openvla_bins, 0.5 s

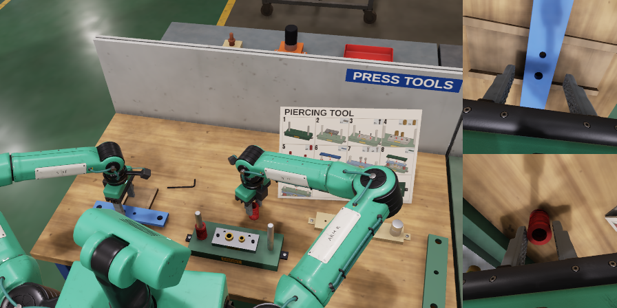R 70 164 1474, 6 69 72, 66 -57 48, 35. L -328 154 1484, 6 69 72, -24 71 -66, 67. Base. Camera 1231, -6 -69 -72

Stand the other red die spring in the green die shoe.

128 121 117 128 128 128 0 128 128 128 128 128 128 156 128 128 128
